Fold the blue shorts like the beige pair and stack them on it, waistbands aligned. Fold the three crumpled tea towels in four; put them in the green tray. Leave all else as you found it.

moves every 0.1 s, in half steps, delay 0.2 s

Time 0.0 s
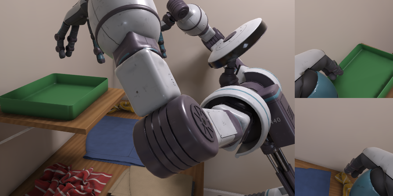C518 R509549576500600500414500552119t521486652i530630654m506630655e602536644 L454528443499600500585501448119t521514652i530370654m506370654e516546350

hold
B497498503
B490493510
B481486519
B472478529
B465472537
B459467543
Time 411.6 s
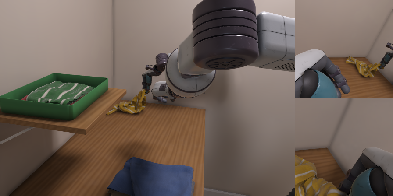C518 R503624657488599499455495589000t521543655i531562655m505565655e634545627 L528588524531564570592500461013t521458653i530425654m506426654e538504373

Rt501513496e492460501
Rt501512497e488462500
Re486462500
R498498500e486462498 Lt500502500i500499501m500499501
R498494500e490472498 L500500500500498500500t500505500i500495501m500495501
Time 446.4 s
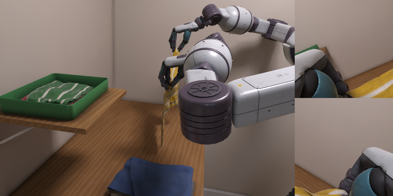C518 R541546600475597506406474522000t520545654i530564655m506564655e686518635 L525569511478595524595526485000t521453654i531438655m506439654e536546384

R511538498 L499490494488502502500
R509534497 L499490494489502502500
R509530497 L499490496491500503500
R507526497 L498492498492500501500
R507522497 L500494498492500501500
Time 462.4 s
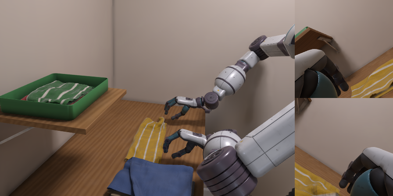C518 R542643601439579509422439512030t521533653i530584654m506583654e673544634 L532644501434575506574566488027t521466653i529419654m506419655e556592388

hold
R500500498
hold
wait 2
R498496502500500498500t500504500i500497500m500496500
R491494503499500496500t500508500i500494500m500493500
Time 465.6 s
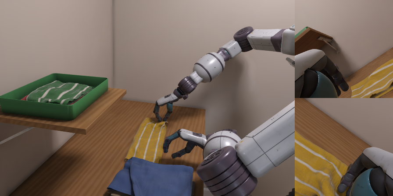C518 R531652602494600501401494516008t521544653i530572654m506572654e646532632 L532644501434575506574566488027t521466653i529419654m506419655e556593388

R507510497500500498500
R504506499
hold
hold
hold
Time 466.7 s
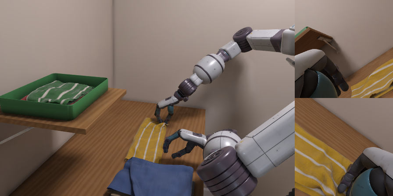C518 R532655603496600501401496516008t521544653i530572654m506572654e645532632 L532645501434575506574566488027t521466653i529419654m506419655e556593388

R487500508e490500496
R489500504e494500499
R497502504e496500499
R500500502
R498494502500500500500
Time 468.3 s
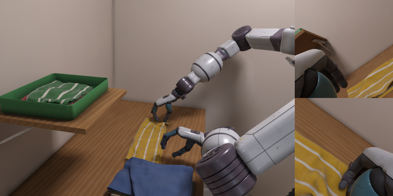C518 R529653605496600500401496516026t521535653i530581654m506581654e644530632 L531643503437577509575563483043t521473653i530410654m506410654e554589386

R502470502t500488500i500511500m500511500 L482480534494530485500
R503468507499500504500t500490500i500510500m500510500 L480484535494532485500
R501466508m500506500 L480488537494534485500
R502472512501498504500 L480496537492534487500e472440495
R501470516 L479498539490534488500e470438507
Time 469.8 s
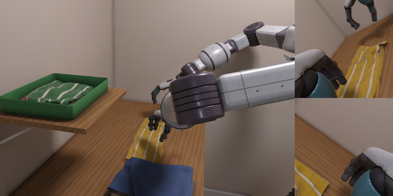C518 R530630616485599502402485515070t521513653i530603654m506603654e661525635 L518638535479596520542527414062t521483653i530401654m506401654e532543398

R504478527 L477506539487532496500
R504478527501500504500 L477510541487532496500
R504478527501500504500 L477514541486532498500
R506480527501500506500 L478516537486532500500
R504482525501500506500 L482520534488530500500e535460628
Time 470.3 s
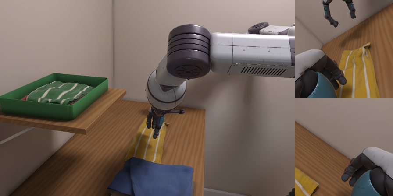C518 R531624623481598503403481515070t521513653i530603654m506603654e667524636 L513640546489598513515515402062t521483653i530401654m506401654e530518425

R503484521501500506500 L485522528490526498500e525496589
R501486516 L491530519490520498500e515522555
R502488514501500504500 L492536511492514501500e508536534
R498486512 L492530509496508501500e507532519
R503494509500500502500 L497526508498506500500e504530513
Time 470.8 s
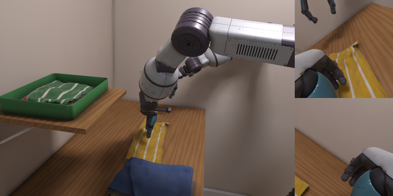C518 R532620629477597504404476515070t521513653i530603654m506603654e672524636 L509645554492599507491506401062t521483653i530401654m506401654e537512453

R501500504500500502500 L503520505e501522506
Le500506500
L498498500500500502500
R500500498
hold
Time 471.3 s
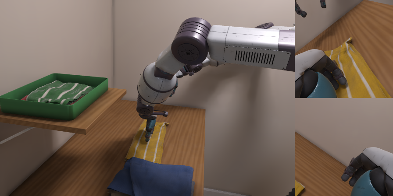C518 R531618631474597504405474515070t521513653i530603654m506603654e674524636 L508652555492600504485503401062t521483653i530401654m506401654e538517456

hold
L500504500
L500510500
L500516500
L500518500
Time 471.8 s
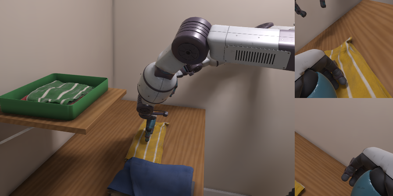C518 R531618631474597504405474515070t521513653i530603654m506603654e674524636 L508652555492600504485502401062t521483653i530401654m506401654e538518457

L500520500
L500518502
L500518500
L502514500
L500510500i500500501
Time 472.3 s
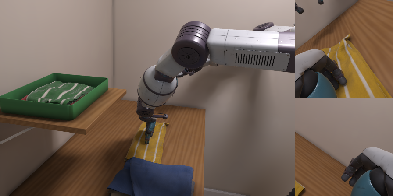C518 R532617631474597504405474515070t521513653i530603654m506603654e674524636 L508655555492600503485502401062t521483653i530401654m506401654e539521458

L500510500i501500501
hold
L500508498
Li501499500
Lt500500501
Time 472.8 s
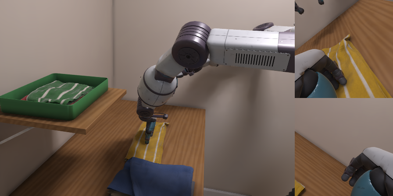C518 R532618631474597504405474515070t521513653i530603654m506603654e674524636 L508655555492600503485502401062t521484653i530402655m506401654e538521457

L502508500
Li500499500
Lt501500500
L500508500t501497500i499503500m500503500
Lt501495500i500505500m500505500
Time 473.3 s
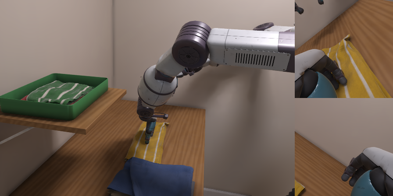C518 R532618631474597504405474515070t521513653i530603654m506603654e674524636 L508655555492600503485502401062t521483654i530401655m506401654e539520458

L500506500
Li500505500m500504501
Lt500495500i500505500m500504501
Li500505500m500505500
Lt500495500i500505500m500506500
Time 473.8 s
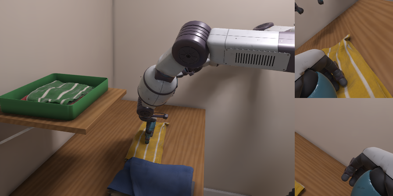C518 R532618631474597504405474515070t521513653i530603654m506603654e674524636 L508655555492600503485502401056t521481654i530405655m506406654e539520458

Lt501494500i500506500m500506500
Li500506500m500505500
Lt501494500i500506500m500506500
Lt501493500i500506500m500506500
Li500506500m500506500
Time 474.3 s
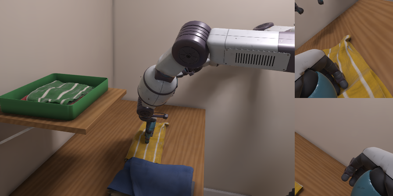C518 R532617631474597504405474515070t521513653i530603654m506603654e674524636 L508655555492600503485502401044t521477654i530413655m506414655e539520457

Lt501492499i500506499m500506499
Lt501492499i500506499m500506499
Lt500493500i500506500m500505500
Lt500494500m500505500
Lt500494500i500504500m500505500
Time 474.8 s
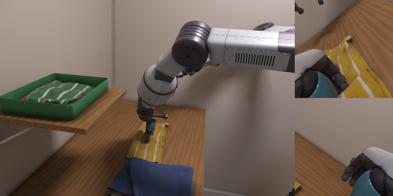C518 R532618631474597504405474515070t521513653i530603654m506603654e674524636 L508655555492600503485502401028t521470653i530421654m506423654e539520457

Lt501493500i500506500m500505500
Lt501493500m500505500
Lt501492500i500506500m500505500
Lt501492500i500506500m500506500
Lt501491499i500506500m500506500
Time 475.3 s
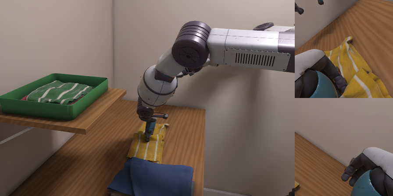C518 R532617631474597504405474515070t521513653i530603654m506603654e674524636 L508655555492600503485502401014t521463654i530428655m506431655e538520457

Lt500491499i500507500m500506500
Lt500491499i500507499
Lt501492498m500503499
Lt502483495i499510496m500506497
L500508498t502477492i499515494m501508496
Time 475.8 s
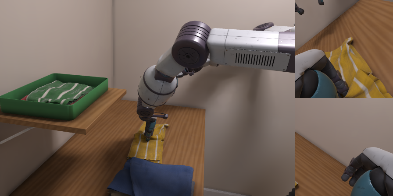C518 R532618631474597504405474515070t521513653i530603654m506603654e674524636 L508655556492600504484502401001t521458655i530435656m506437656e538520457

Lt503476492i499515494
hold
hold
Li499515494
hold
hold
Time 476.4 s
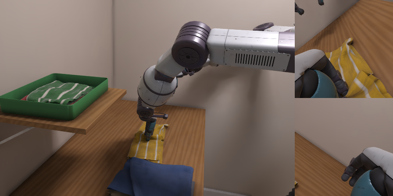C518 R532618631474597504405474515070t521513653i530603654m506603654e674524636 L508655555492600504484503401000t521456654i530436655m506438655e538521457

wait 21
L500502498
L500496498
L500486498e496492489
L500476498
L500468500
L502464500e496476487
L504460501e495474483
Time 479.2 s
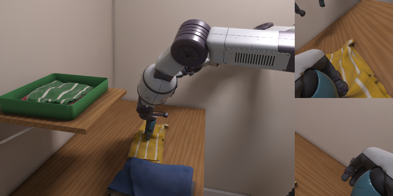C518 R531618631474597504405474515070t521513653i530603654m506603654e674524636 L508652555492600504485502401000t521456654i530436655m506437656e538518455

L502456500e495470483
L500450502e498464486
L502452500e498466488
L503450505e500466488
L506454503e500470488
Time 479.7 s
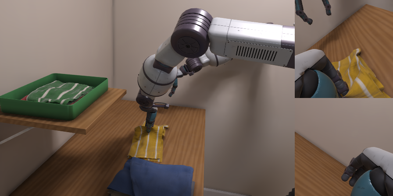C518 R531618631474597504405474515070t521513653i530603654m506603654e674524636 L509641555492600504485502401000t521456654i530436655m506437656e537510451

L501452504e502468488
L503454505500502500500e502470488
L505454507e502472488
L505452507e502472488
L505450507
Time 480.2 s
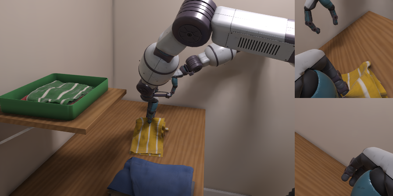C518 R531618631474597504405474515070t521513653i530603654m506603654e674524636 L510628556491600504484503401000t521456654i530436655m506437656e537501448

L505452505500502500500
L503452505500502502500
L502452502e504470489
L500454502500500502500
L498454500502502502500
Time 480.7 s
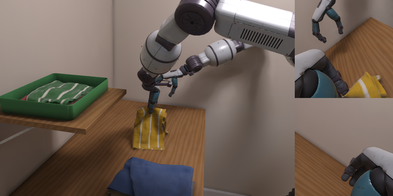C518 R531618631474597504405474515070t521513653i530603654m506603654e674524636 L511615558490599504483502402000t521456654i530436655m506437656e539492447

L498450502502502502500e506470487
L498452500e505474483
L498452502500500502500e501482482
L493452503e499486480
L493456503502502502500e501484480
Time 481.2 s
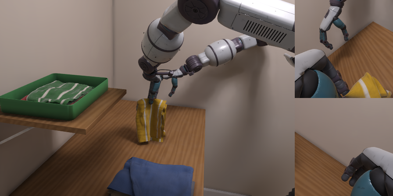C518 R531617631474597504405474515070t521513653i530603654m506603654e674524636 L510602558488599505482503402000t521456654i530436655m506437656e540484443

L494462501502502502500e501488484
L496470499e499494484
L496472501500500502500e498496488
L496480501e498498488
L496484501e499498492
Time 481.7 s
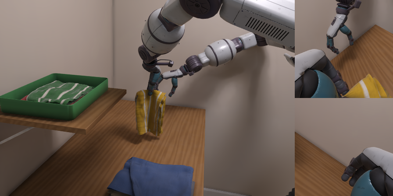C518 R531617631474597504405474515070t521513653i530603654m506603654e674524636 L509591559486599506481503402000t521456654i530436655m506437656e540481438

Le498502498
L500498500
hold
hold
hold
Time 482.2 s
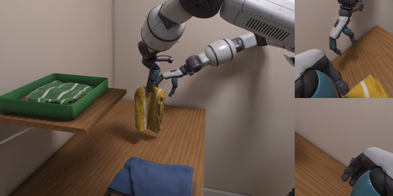C518 R531617631474597504405474515070t521513653i530603654m506603654e674524636 L508587559486599505481503402000t521456654i530436655m506437656e540481437

hold
hold
hold
hold
hold
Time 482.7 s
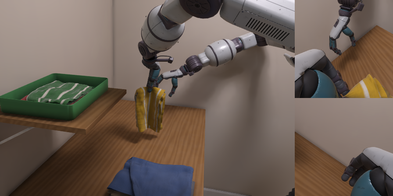C518 R531618631474597504405474515070t521513653i530603654m506603654e674524636 L508587559486599505481503402000t521456654i530436655m506437656e540481437

hold
hold
hold
hold
hold
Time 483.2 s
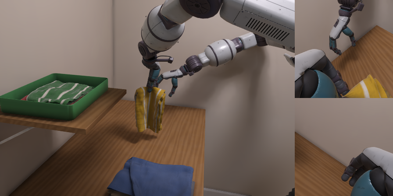C518 R531618631474597504405474515070t521513653i530603654m506603654e674524636 L508587559486599505481503402000t521456654i530436655m506437656e540481437

hold
hold
hold
hold
hold
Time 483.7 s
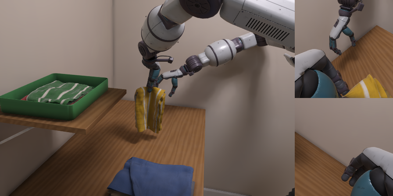C518 R531618631474597504405474515070t521513653i530603654m506603654e674524636 L508587559486599505481503402000t521456654i530436655m506437656e540481437

hold
hold
hold
hold
hold
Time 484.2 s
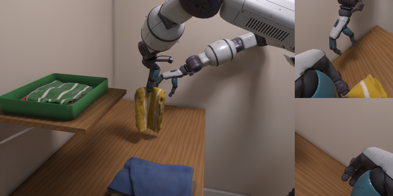C518 R531618631474597504405474515070t521513653i530603654m506603654e674524636 L508587559486599505481503402000t521456654i530436655m506437656e540481437

hold
hold
hold
hold
hold
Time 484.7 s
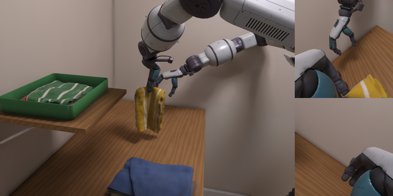C518 R531618631474597504405474515070t521513653i530603654m506603654e674524636 L508587559486599505481503402000t521456654i530436655m506437656e540481437

L498494500500500502500
L496486499e499498494
L496478501498500502500e499498492
L492476499e499498494
L488466500496502501500e505488497
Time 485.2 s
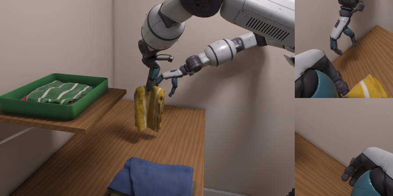C518 R531618631474597504405474515070t521513653i530603654m506603654e674524636 L508586559485599505481502402000t521456654i530436655m506437656e540480436

L486464500496502501500
L486458500496500501500
L484452499496500501500e506484499
L480448499493502503500e503492492
L478448496493502503500e500496498
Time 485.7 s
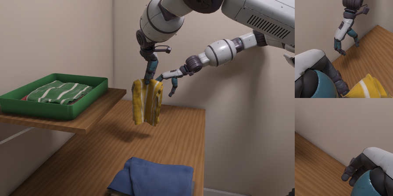C518 R531618631474597504405474515070t521513653i530603654m506603654e674524636 L505578558484599502480499402000t521456654i530436655m506437656e541477436

L474450496493500503500e505488505
L474450496493500503500e509482506
L474448498493502503500e511482510
L474452496493502503500
L472450495493502505500
